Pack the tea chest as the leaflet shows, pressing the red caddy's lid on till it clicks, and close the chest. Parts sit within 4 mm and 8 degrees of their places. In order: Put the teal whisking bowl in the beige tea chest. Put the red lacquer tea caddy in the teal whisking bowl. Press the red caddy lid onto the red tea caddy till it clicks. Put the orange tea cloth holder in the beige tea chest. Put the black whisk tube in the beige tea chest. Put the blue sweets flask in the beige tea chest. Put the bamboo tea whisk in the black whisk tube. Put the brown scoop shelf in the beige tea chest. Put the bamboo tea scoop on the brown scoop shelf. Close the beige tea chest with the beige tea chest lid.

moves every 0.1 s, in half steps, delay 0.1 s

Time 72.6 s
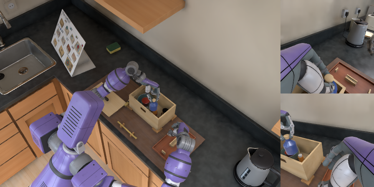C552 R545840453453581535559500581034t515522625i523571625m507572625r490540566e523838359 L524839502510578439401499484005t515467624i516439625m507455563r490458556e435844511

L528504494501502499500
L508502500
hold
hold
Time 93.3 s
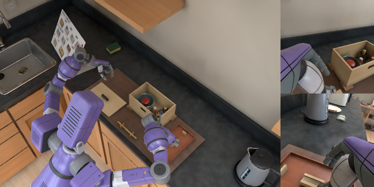C552 R549875458526593526570500428044t515517625i523576625m507577625r490540566e526832391 L454840547533581451417500444014t515474624i515433626m506457574r490460566e370852530

R514552514e500522517
R511546511
R510536510500500500500
R508526509
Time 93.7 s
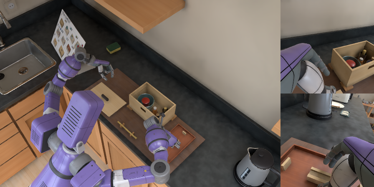C552 R552886462527593526570500428044t515517625i523576625m507577625r490540566e526836394 L454840548533581451417500444014t515474624i515433626m506457574r490460566e370851530

R504516504
hold
R500500500
hold
Rt500505500i500497500m500497500
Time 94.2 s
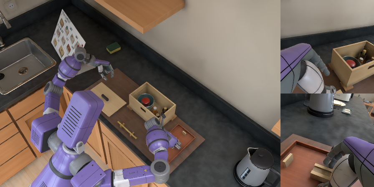C552 R553890463527593526570500428044t515517625i523576625m507577625r490540566e526838395 L454840548533581451417500444014t515474624i515433626m506457574r490460566e370851530

Rt500510500i500491500m500492500
Rt500513500i500488500m500488500
Rt500512500i500488500m500488500
Rt500505500i500497500m500494500
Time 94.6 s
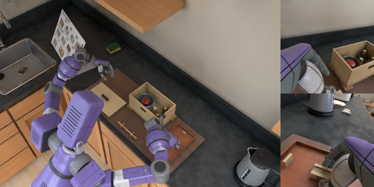C552 R553890463527593526570500428024t515528625i524567626m507567625r490540566e526838395 L454840548533581451417500444014t515474624i515433626m506457574r490460566e370851530

Rt501507498i500497499m499499499r500500499
Rt502515494i499494497m499496497r500500497
Rt502520493i499491497m499493496
R500496500t502518494r500500497
R500472500500498500500t502519494i498489497m500491497r500500497
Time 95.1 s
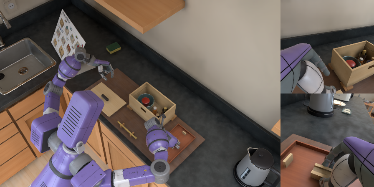C552 R553890463527593526570500428021t515530624i524566625m506566625r490540563e526838395 L454840548533581451417500444014t515474624i515433626m506457574r490460566e370851530

R500442500500496500500
R501414499500492500500r500500497e499456487
R500398500499488501500e496450487
R500390500499486501500i499489497r500501497e492438489
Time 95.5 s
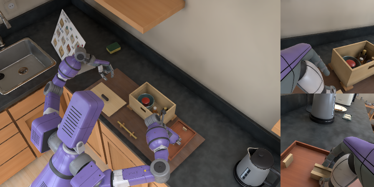C552 R553876463526593527573500432021t515530624i523565625m506566625r490540560e526833393 L454840548533581451417500444014t515474624i515433626m506457574r490460566e370851530

R500390503499486501500e486424486
R493400513499478501500e482424490
R484412527500470503500r500501498e484446496
R480444540500466503500e490472504
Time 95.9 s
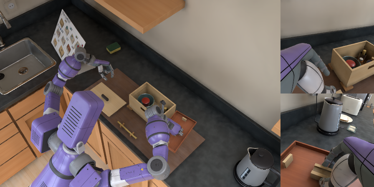C552 R552854465520593530582500443021t515530624i523565625m506566625r490541557e523819391 L454840548533581451417500444014t515474624i515433626m506457574r490460566e370851530

R477474548500464503500e494486511
R474494551499462501500
R474498551499462501500
R473500552500464503500
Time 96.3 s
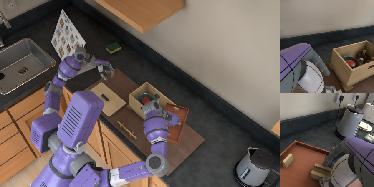C552 R547849475510594533594502467021t515530624i523565625m506566625r490542556e522815393 L454840548533581451417500444014t515474624i515433626m506457574r490460566e370851530

R471500554500462503500
R473500552500462503500
R473498552500462503500
R473500552500464503500
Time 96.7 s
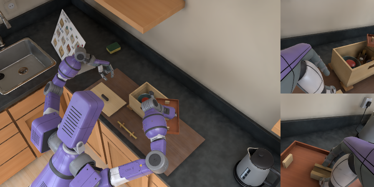C552 R540849487498594533600504495021t515530624i523565625m506566625r490542556e522816397 L454840548533581451417500444014t515474624i515433626m506457574r490460566e370851530

R473500552500464503500
R473498552500462503500
R473500552500462503500
R474500551500464503500
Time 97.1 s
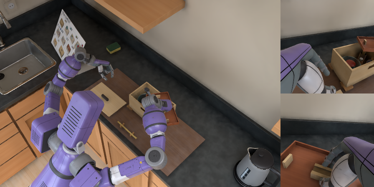C552 R534849498487594531597506523021t515530624i523565625m506566625r490542556e521818402 L454840548533581451417500444014t515474624i515433626m506457574r490460566e370851530

R473500552500464503500
R474500554500464503500
R474500554500464503500
R473500552500464503500
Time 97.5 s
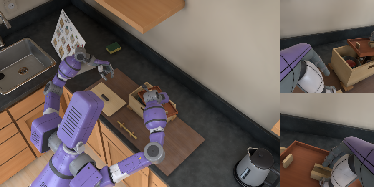C552 R528849509477594525587508548021t515530624i523565625m506566625r490542556e519820410 L454840548533581451417500444014t515474624i515433626m506457574r490460566e370851530

R474498548499466501500e481502541
R480500540499472501500e481498538
R486500528501480501500
R493500513501490501500
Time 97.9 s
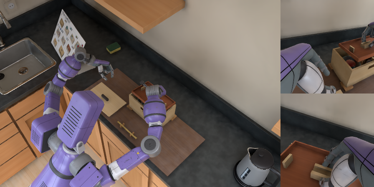C552 R522849518471594518574510567021t515530624i523565625m506566625r490542556e516821419 L454840548533581451417500444014t515474624i515433626m506457574r490460566e370851530

R497498503
hold
hold
R500510500501502499500
R501520499501504499500
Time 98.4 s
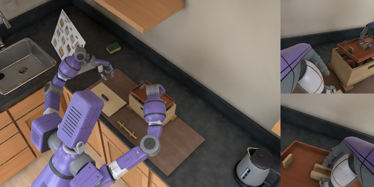C552 R521849519470594518572510569021t515530624i523565625m506566625r490542556e515821421 L454840548533581451417500444014t515474624i515433626m506457574r490460566e370851530

R501526499
R500524500
R500522500
R500516500
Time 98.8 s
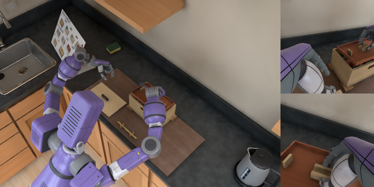C552 R522854519471594519573509568021t515530624i523565625m506566625r490542556e516824420 L454840548533581451417500444014t515474624i515433626m506457574r490460566e370851530

R500508506
R499502513
R499500516
R499500513501500501500
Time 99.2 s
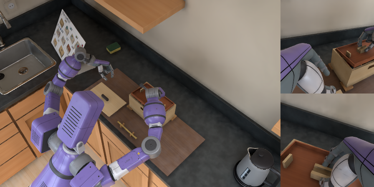C552 R522856521471594519573509567021t515530624i523565625m506566625r490542556e516825421 L454840548533581451417500444014t515474624i515433626m506457574r490460566e370851530

R503504506504502504500
R504508501507500507500
R504508499
R506504497503500500500
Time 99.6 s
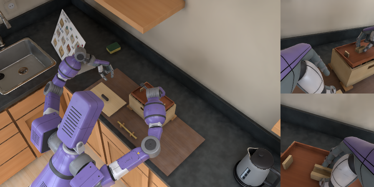C552 R522857522468592521573510568021t514529624i523564625m506565625r490542556e516826421 L454840547533581451417500444014t515474624i515433626m506457574r490460566e370851530

R504504499504500496500
R503508497507500490500
R501512496510502487500
R499514496511502489500
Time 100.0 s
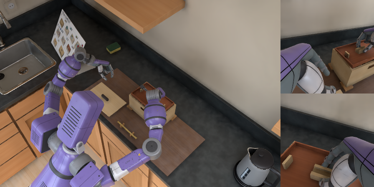C552 R522858522471593524573505568021t514528624i523564625m506565625r490542556e517828419 L454840548533581451417500444014t515474624i515433626m506457574r490460566e370851530

R499512496
R499508496
R499502499500500503500
R499500499
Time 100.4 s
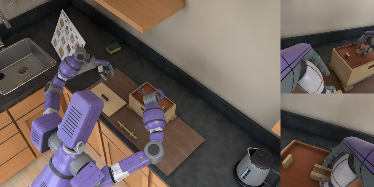C552 R522860521476593529574498568021t514529624i523564625m506565625r490542556e519829415 L454840548533581451417500444014t515474624i515433626m506457574r490460566e370851530

hold
hold
R500510500e501498499
R500522500e501504499
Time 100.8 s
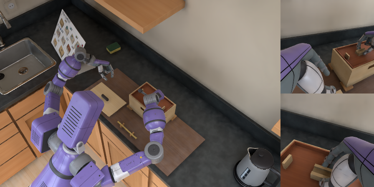C552 R522860521474592529574499568021t514529624i523564625m506565625r490542556e519829415 L454840548533581451417500444014t515474624i515433626m506457574r490460566e370851530

R500528500e503512497
R500526500e503510494
Re501508499
R499504499
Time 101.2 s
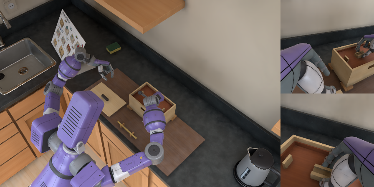C552 R522866521474592529574499568021t514529624i523564625m506565625r490542556e520831415 L454840548533581451417500444014t515474624i515433626m506457574r490460566e370852530

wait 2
Rt502515496i499492498m500494498r500501500
Rt501505499i500497499m500498499
Rt500499500i500501500m500501500r500499500
Rt500499500i500501500m500501500r500499500
Rt500498500i500502500m500502500
Rt500498500i500502500m500502500
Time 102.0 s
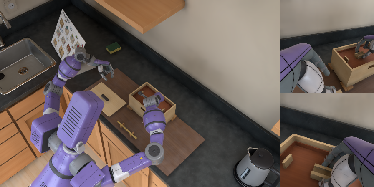C552 R521866521474592529574499568025t514527624i524567626m507567625r490542556e520831415 L454840548533581451417500444014t515474624i515433626m506457574r490460566e370851530

Rt500494500i500505500m500506500r500500502
Rt500494500i500506500m500508500r500499505
Rm500508500r500499507
Rt501498500m499506500
R501496499m499503501r500499505
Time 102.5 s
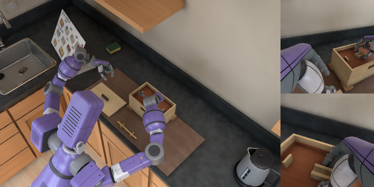C552 R521866521475592529574499568037t514521624i524573626m507574625r490541561e520831415 L454840548533581451417500444014t515474624i515433626m506457574r490460566e370851530

R507476493
R507452484m500498500
R492448460m501496500
R473458433500498500500e516472439
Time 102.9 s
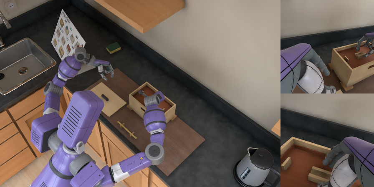C552 R522861519474592529574499568040t515520624i524573626m506577625r490540565e520829413 L454840548533581451417500444014t515474624i515433626m506457574r490460566e370851530

R459474414m500498500
R451490402
R451502402500498503500
R450510401e512504410
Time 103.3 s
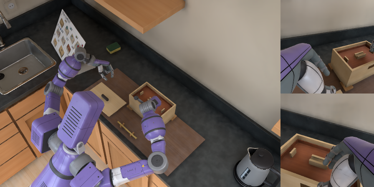C552 R515855502475592530573498568038t515520624i524573626m506574625r490540565e524826398 L454840548533581451417500444014t515474624i515433626m506457574r490460566e370852530

R452524404e506508418
R452538406e503518421
R457556416499498504500e500528426
R462566425e497530432
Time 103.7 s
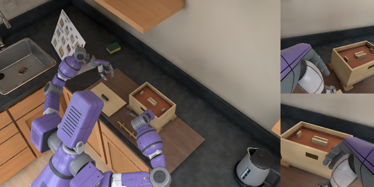C552 R504859482474592530573499568038t515520624i524573626m506573625r490540565e526828380 L454840548533581451417500444014t515474624i515433626m506457574r490460566e370851530

R471560445
R480544466
R492526483
hold
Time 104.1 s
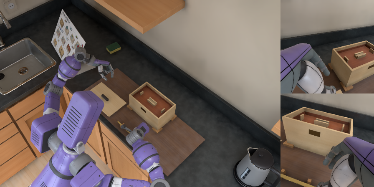C552 R498871469472591530572500569038t515520624i524573626m506573625r490540565e525834369 L454840548533581451417500444014t515474624i515433626m506457574r490460566e370851530

hold
hold
Rt500499500i500501500m500499500
Rt500492502i499509502m499490495
Rt500481501i496521501m499478479
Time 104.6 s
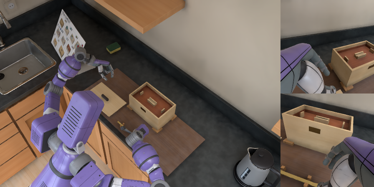C552 R498872469472591529572500569039t515520624i524574626m506573625r490540565e525834369 L454840548533581451417500444014t515474624i515433626m506457574r490460566e370851530

Rt500475500i494524500m500473461
Rt500476497i493520497m501482458
Ri495512497
hold
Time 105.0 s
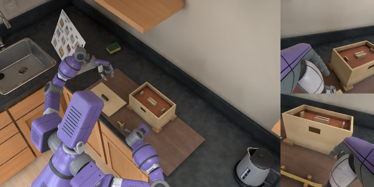C552 R498872469472591529572500569066t515492624i517602625m506543581r490540565e525834369 L454840548533581451417500444014t515474624i515433626m506457574r490460566e370851530

Rm500500497
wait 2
Lt500501501i500498501
R499500499 Lt500509502i500489502m499499509
Lt500522502i502479502m498486535
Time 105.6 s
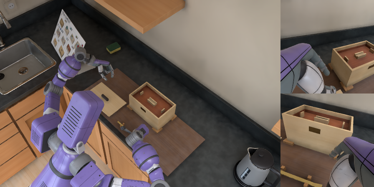C552 R498872469472591529572500569072t515488623i515605624m506543575r490540565e525834369 L454840548533581451417500444016t515475625i515431626m506457575r490460566e370851530

R500500500 Lt501529500i505472499m499463547
Lt501528497i507477497m499443537
Lt500518496i506483496m502457515
Lm502475501
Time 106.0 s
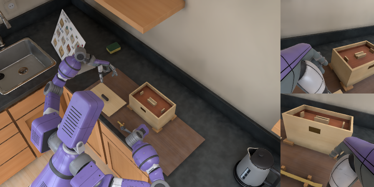C552 R498872469472591529572500569072t515488623i515605624m506543575r490540565e525834369 L454840548533581451417500444086t515507625i521400626m505411626r490460566e370851530

Lm501489499
Lt500501500i501499500
hold
hold
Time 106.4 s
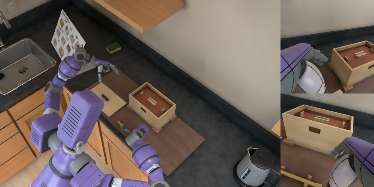C552 R498872469472591529572500569072t515488623i515605624m506543575r490540565e525834369 L454840548533581451417500444096t515513623i524394624m506394625r490460566e370851530

hold
R497514503t500508502i500497501 Lt500497501i500507501m500504500
R493526507t500514502i500492502 Lt500492501i500513501m500510500
R491532508t500516501i500489501 L500500500t500488501i500514501m500513500
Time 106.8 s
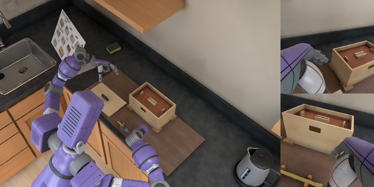C552 R497874469472591529572500569066t515492624i515603624m506543575r490540565e525835369 L454840548533581451417500444096t515511624i524399625m506397625r490460566e370851530

R491532508t500511500i500488501 Lt500489500i500512500m500513500
R491534508t500509500i500490500 Lt500489500i500512500m500512500
R491532508t500511500i500489500 Lt500488500i500511500m500512500
R490536510t500512500i500490500 Lt500486500i500512500m500512500
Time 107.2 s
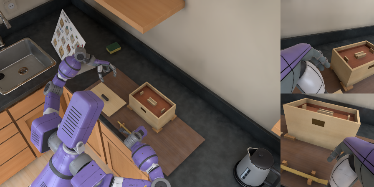C552 R495881471472591529572500569043t515508625i515588626m506543575r490540565e526838372 L454840548533581451417500444066t515496624i524416625m506413625r490460566e370851530

R489538511t500510500i500490500e504514516 Lt500488500i500505500m500511500
R490536513t500509500i500489500 Lt500491500i500505500m500505500
R490532510t500508500i500488500 Lt500497500i500503500m500504500
R494520506t500499499i500497499 Lt500497500
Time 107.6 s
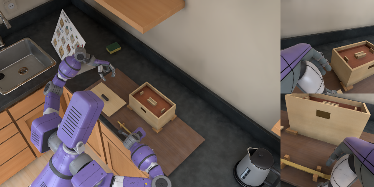C552 R493889473472591529572500569023t515521625i515574626m506543575r490540565e527842376 L454840548533581451417500444042t515482624i524425625m506425625r490460566e370851530

Rt500506498i500492498m500500498 Li500502500
Rt500502500i499496500m500500499 Lt500499500i500501500
hold
Rt500502501i500499501 Li500499500
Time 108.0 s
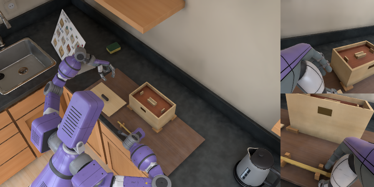C552 R493891474472591529572500569015t515525624i515567625m506543573r490540565e527843377 L454840548533581451417500444038t515480624i524427625m506427625r490460566e370851530

Rt501505499i501494499r500501499
Rt500502500i500496500r500500501
Rt500505500i500495500r500500501
Ri500496500
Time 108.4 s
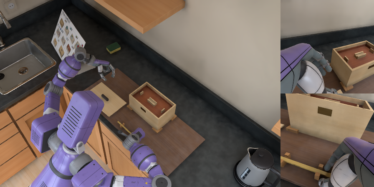C552 R493891474472591529572500569010t515528624i515563625m506543573r490540566e527843377 L454840548533581451417500444039t515480624i524426625m506427625r490460566e370851530

Rt500504500i501494500
Rt500504500i501495500
Rt500504500i501495500m500500501
Rt499504500i500494500
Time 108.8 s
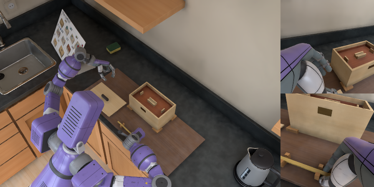C552 R493891474472591529572500569002t515533624i516557626m506543574r490540566e527843377 L454840548533581451417500444039t515480624i524426625m506427625r490460566e370851530

Rt500505500i500499500
Rt500505500
Rt500503499i501493498m500500499
Rt500504498i501489497m500500497r500500497
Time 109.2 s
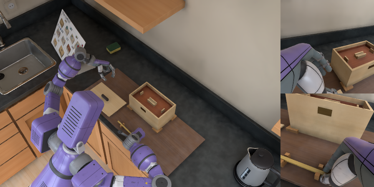C552 R493891474472591529572500569000t515537625i516557626m506543574r490540566e527843377 L454840548533581451417500444039t515480624i524426625m506427625r490460566e370851530

R500498500
R503476503t501506498m500500497r500500497
R507450507501500501500m500500497r500500497
R517426514503502503500m500500497r500500497
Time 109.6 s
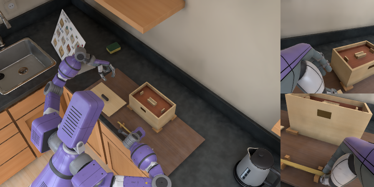C552 R493887474472591529572500569000t515535624i516554626m506543571r490540563e527842377 L454840548533581451417500444039t515480624i524426625m506427625r490460566e370851530

R524412521m500500497e500454503
R527406524503502503500r500501498e499448507
R530404527503502503500
R537412534503502503500m500501499r500501499
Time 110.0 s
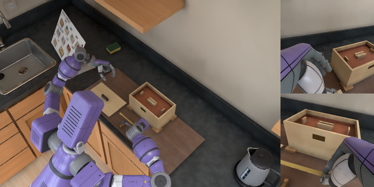C552 R498868479470590532573500568000t515535624i516554626m506543568r490541560e527833378 L454840548533581451417500444039t515480624i524426625m506427625r490460566e370851530

R548424543504502504500
R559448554506504506500
R569472564506504506500e500496540
R576494568507504504500e500504542
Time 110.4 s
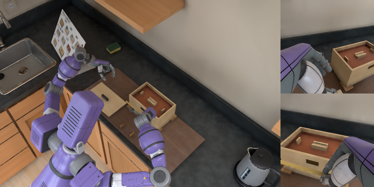C552 R509854489468588535575501566000t515535624i516554626m506544567r490541559e526828383 L454840548533581451417500444039t515480624i524426625m506427625r490460566e370852530

R576506568508504506500e500514542
R575514567507506507500e498518549
R570512563507506504500e497512548
R555510550506504503500
